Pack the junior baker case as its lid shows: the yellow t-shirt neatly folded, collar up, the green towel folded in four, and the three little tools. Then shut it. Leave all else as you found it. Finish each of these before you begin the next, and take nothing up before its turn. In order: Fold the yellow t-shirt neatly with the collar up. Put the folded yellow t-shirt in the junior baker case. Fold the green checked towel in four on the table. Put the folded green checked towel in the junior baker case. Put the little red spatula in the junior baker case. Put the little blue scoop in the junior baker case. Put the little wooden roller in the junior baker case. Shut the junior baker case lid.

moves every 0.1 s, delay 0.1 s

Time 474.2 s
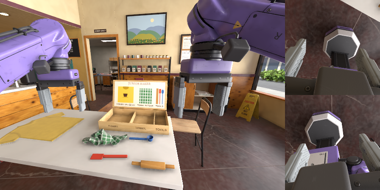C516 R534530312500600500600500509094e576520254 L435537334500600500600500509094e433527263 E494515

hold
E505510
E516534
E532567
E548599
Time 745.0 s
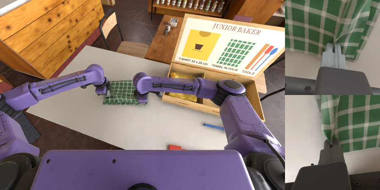C561 R499653324500600506501494600003e580591303 L443653337500600505499505400003e380580282 E500560

R500495501501500500500
hold
hold
hold
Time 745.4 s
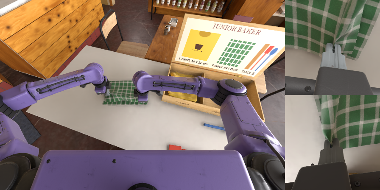C561 R499650325500600507501493600003e580591303 L443651338501600507499507400003e379579281 E500560

R500494502501500500500 L500496501501500500500
R501488505502500500500 L500492502502500500500
R501481509503500500500 L500487505503500500500
R501476512504500500500 L500484507504500500500
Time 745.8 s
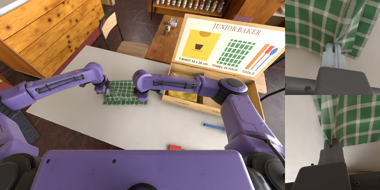C561 R499647326500600509501491600003e581588303 L443649338501600509499509400003e379578281 E500560

R500472516504500500500e499486504 L500482510505500500500
R500471519505500500500e498486504 L500481512505500500500
R500472520505500500500e499488503 L500481513505500500500
R501472521506500500500e499486503 L500481514505500500500
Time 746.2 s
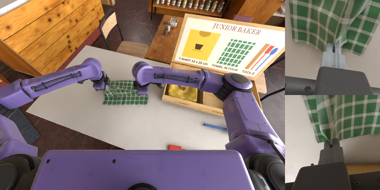C561 R499637333500599515501485599003e581583305 L443642342501599515499515401003e379576281 E500560

R501474522506500499500e497487503 L500482515506500501500
R501475523506500500500 L500483516506500501500
R500477525506500500500 L500483517506499500500
R500477527506500500500 L500483519506500500500e502498503
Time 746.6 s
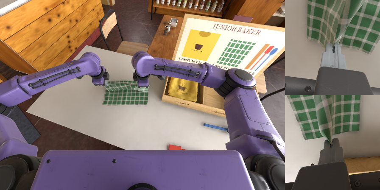C561 R499628341500598521501479598003e580579306 L443636348500598522500522402003e379574282 E500560

R500478529506500500500 L500483521506500500500e504500505
R501478530506500500500 L500483522506500500500
R501480531506500500500e494495502 L500485523505500500500
R501482532506500500500e493496502 L500486524506500500500
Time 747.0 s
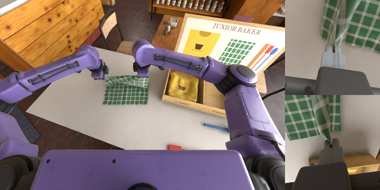C561 R499620351500596528501472596003e578575307 L443629356500596528500528404003e381574284 E500560

R500487533506500500500e491500502 L500490525506500500500
R500492534506500500500e490501502 L500494526506500500500
R500496537506500500500e489501502 L500497528505500500500
R501499540506500500500e487504502 L500500530505500500500
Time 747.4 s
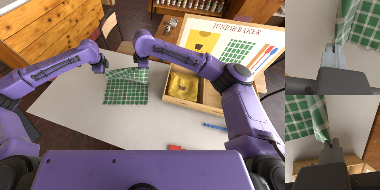C561 R499616364500594534501466594003e574575308 L443627365500594535500535406003e383574287 E500560

R501501540505500500500 L500501530505500500500
R501503535505500500500 L500502527505500500500
R500504522 L500504517504500500500
R500507506504500500500 L500506505503500500500
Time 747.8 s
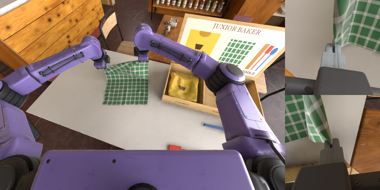C561 R500617375501592538501462592003e569576308 L443628374500592539500539408003e386574290 E500560

R499514489 L500510492
R500520477e514514496 L500513483
R500524471 L500516478
R500525469 L500517477e490509488
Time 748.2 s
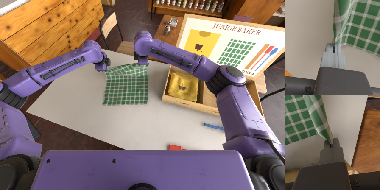C561 R500623370500591541501459591003e573580307 L443632370500591541499541409003e384576288 E500560

R500523470499500500500 L500516477
R500521471498500500500 L500514478499500500500
R499520471e510509496 L500513478
R500519471498500500500e509510496 L501512478498500500500
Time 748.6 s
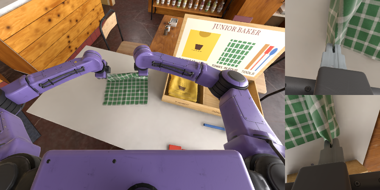C561 R499631360500592540501460592003e577583306 L443638362500592540500540408003e381578284 E500560

R500519471498500500500e508510496 L500512478498500500500
R500518471e507509496 L500511478498500500500
R499519471498500500500e507508496 L500512478498500500500
R499518471498500500500e505507497 L500512478498500500500
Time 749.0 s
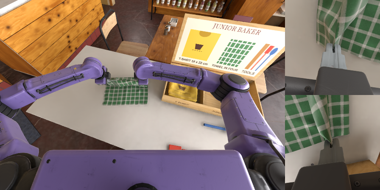C561 R499638349500592538501462592003e580586304 L443642354500592538500538408003e379579280 E500560

R499519471498500500500e504508497 L500513479498500500500
R500519472498500500500e504510496 L500513479498500500500
R500518473498500500500 L501512480498500500500
R500517475498500500500 L500511481498500500500
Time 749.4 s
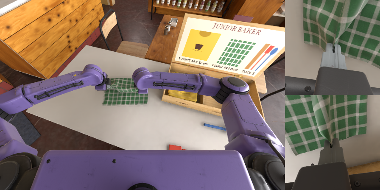C561 R499645339500593536501464593003e581589303 L443646347500593536500536407003e377580277 E500560

R499514479498500500500 L500509485498500500500
R499511484 L500507488498500500500
R499506490 L500504493
R500503496499500500500 L500502497
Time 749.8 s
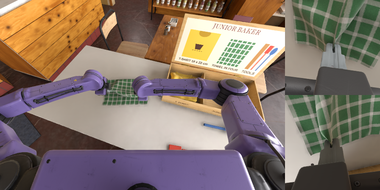C561 R499649333500594535501465594003e582591302 L443649342500594534500534406003e376580276 E500560

hold
hold
hold
R500495501 L500494502497500500500
